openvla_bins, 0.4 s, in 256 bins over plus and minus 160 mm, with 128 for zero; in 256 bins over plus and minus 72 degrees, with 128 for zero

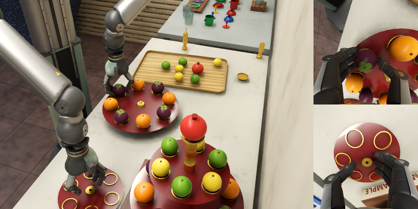R -214 241 877, 0 77 63, 67 -47 58, 43, tips 0 -32 145, 23 29 146, 0 29 146, -23 29 146. L -157 -63 1206, 0 78 63, 100 -4 4, 50, tips 0 34 145, 23 -30 146, 0 -34 147, -23 -30 146. Base. Camera 1585, 0 -78 -63

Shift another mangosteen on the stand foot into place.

128 128 128 128 128 128 87 128 128 128 128 128 128 128 128 128 128 128 128 128 124 125 128 128 128 71 128 127 128 128 131 128 128 131 128 128 129 128 128 128 128
